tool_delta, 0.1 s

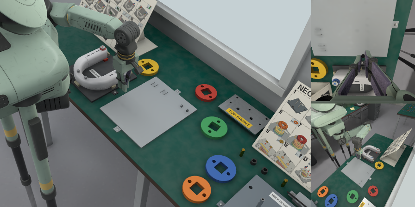R -20 1004 1035, 0 100 -1, -72 0 -69, 8. Base. Camera 1093, 7 73 68, 99 -10 0

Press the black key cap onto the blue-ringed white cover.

R434471500500499500492 B500500500
